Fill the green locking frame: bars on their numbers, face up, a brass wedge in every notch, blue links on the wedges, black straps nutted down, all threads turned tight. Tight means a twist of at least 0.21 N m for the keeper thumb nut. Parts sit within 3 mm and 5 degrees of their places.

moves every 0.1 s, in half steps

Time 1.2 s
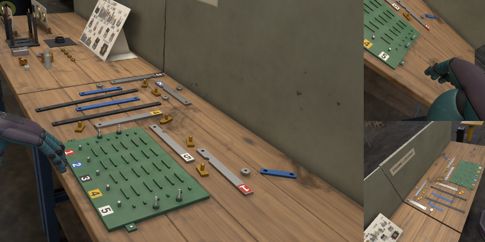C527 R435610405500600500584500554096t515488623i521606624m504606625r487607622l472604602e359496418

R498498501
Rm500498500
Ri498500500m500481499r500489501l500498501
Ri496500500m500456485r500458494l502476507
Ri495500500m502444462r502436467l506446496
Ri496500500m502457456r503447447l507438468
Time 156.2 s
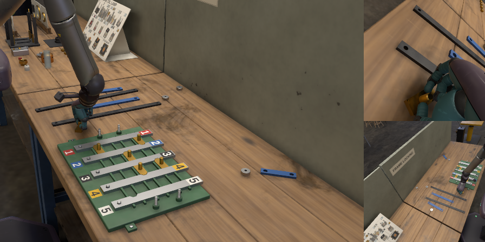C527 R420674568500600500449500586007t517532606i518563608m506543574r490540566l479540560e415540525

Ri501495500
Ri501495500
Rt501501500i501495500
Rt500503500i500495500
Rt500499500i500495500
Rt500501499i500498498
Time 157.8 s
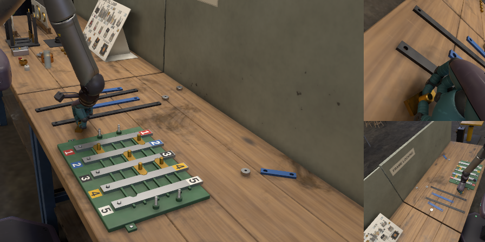C527 R420674568500600500449500586001t518534606i519556608m506544567r490540559l479540554e414540525

R499476498m500500497l500501498
R501458497500502500500m500501498r499501498l500501498
R505440489500508500500
R512426478498518501500e452436500
R521430460498532501500m500501499r500502499e448440491
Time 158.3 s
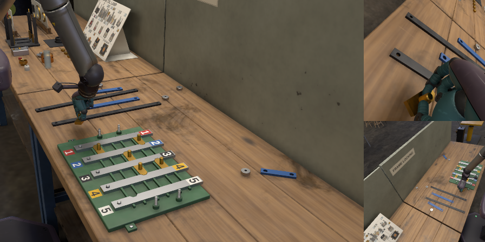C527 R422663566500600499454501589001t517534606i518556608m506544563r490541556l478542551e409533525

R533446440496546501500
R544468421497560502500
R556486403495574503500
R565494391495584503500
R569498383495590503500
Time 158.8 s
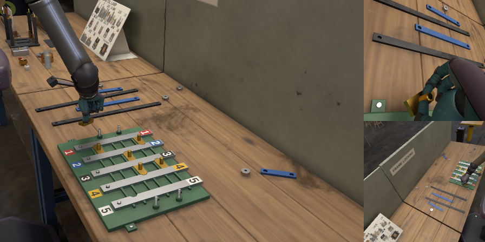C527 R432658548497600497500503600002t517534606i518556608m506545563r490543556l478542551e400527518

R570498380495590503500
R570500380493592504500
R570498380494590506500e485506474
R570498380496592505500e492508481
R570498380496592505500
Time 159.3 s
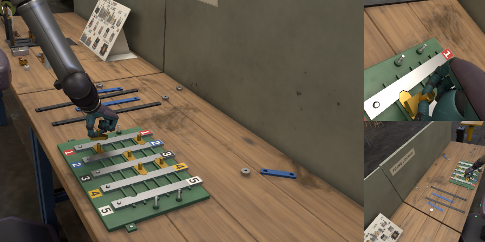C527 R447658523491600498561508579002t517534606i518556608m506545563r490543556l478542551e396528510

R569498378499592506500
R569500378499592506500
R570498380499592506500
R570498380499590506500
R570498380502590506500
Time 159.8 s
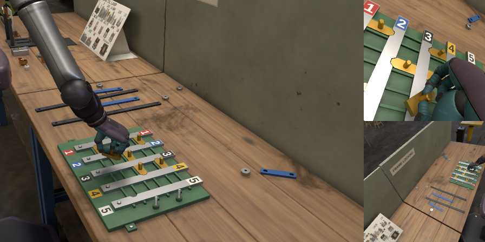C527 R461658497486599506596512524002t517534606i518556608m506545563r490543556l478542551e398531509

R567500384502588506500
R565502391502584503500
R556512403502574503500
R547522419501564502500
R534528439501548502500
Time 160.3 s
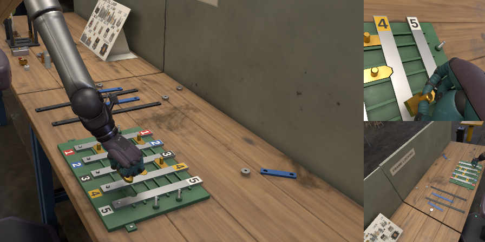C527 R473661476489598516594515470002t517534606i518556608m506545563r490543556l478542551e408539514

R524526460498532501500
R513518477498520501500
R506510491
hold
hold
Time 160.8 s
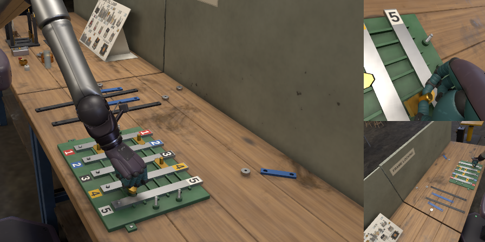C527 R476664472490598516590516459002t517534606i518556608m506545563r490543556l478542551e413545516

hold
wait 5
R496500501497500495500e494496494
R494504502493502493500
R494508502492504491500
R494512502493504493500
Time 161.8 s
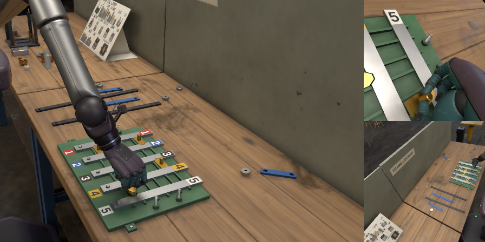C527 R475665472493599513590512458002t517534606i518556608m506545563r490543556l478542551e411544514

R499510498
R499508496
R501504494499500498500
R499502496496500498500
R497504499492500496500
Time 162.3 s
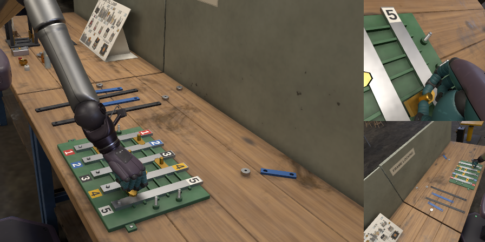C527 R476667471495599512590509457002t517534606i518556608m506545563r490543556l478542551e410545511

R497508502488500493500
R493512504487500492500
R493512507485500491500e406528378
R491508508483500489500e393546369
R494502506481500489500e402556387
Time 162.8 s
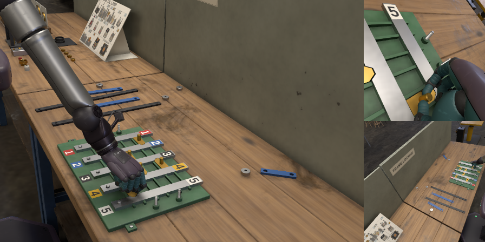C527 R475670472500600502590500457002t518534606i518557608m506545563r490543556l478542551e397548494

R497498502485500488500t500504498i502493495e429546425
R498496501
hold
hold
hold
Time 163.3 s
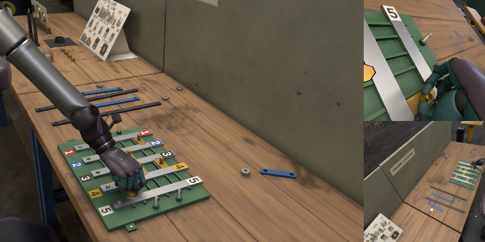C527 R475670472505600495590493457002t518534606i520556608m506545563r490543556l478542551e388554485

hold
Rt500502499i500497498
Rt500500501i500499500
Rt500498500i500502500
Rt500495501i500504500
Rt500493499i499509499m500499503r500499502l500499501
